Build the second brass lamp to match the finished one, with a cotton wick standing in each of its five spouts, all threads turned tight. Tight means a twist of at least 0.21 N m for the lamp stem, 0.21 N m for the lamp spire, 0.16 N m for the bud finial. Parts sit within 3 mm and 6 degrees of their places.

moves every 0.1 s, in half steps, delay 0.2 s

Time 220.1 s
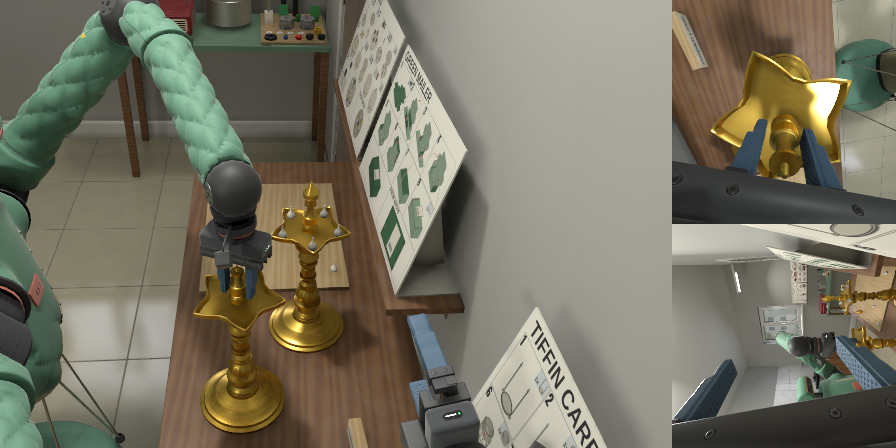C537 R533638377479493598514598510110e432698331 L469699463500600500401500517037e401613567

L498498501500500500463
hold
hold
hold
hold
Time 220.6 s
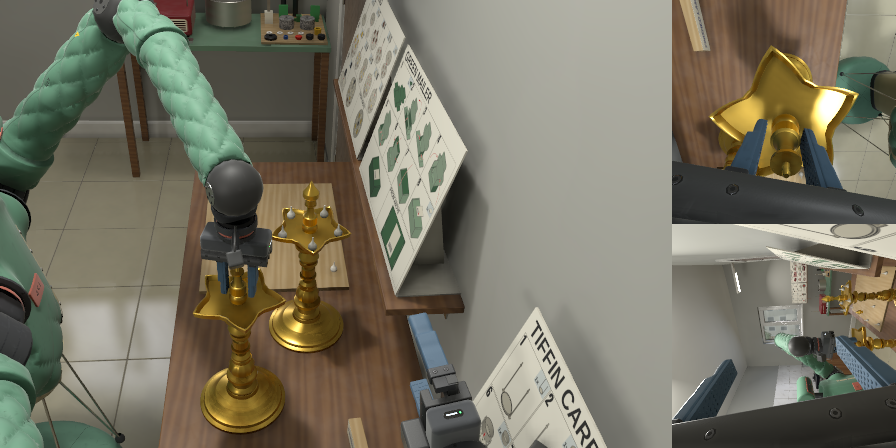C537 R533638377479493598514599510110e432698331 L470699464499600500401499511037e401613567

hold
hold
hold
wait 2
L497496502499544498500e532526506
L497496502499588498500
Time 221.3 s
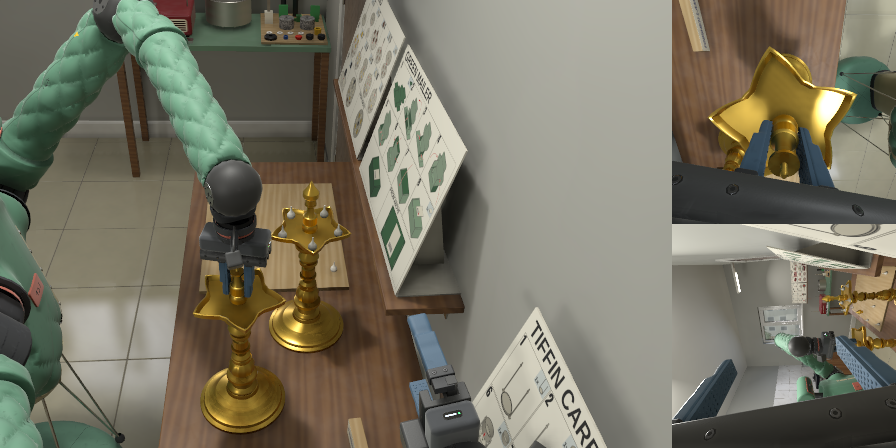C537 R533638377479493598514599510110e432698331 L469699464499600500401499512027e401613567

L499496503500604500500e565562530
L498496501498604501500
L498498501498604501500e562566521
L498496501498604501500
L498496501500604500500e556570515
